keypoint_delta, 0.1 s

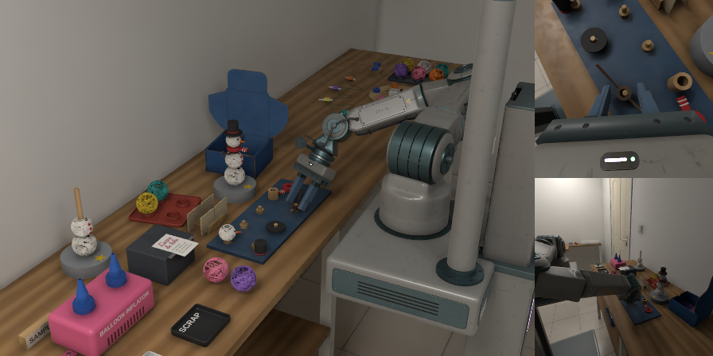R 71 917 1618, -48 81 -34, -58 0 82, 42. Base. Camera 952, 0 46 89, 100 1 0

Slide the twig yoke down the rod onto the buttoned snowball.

R501500499488500517511500484 B500500500
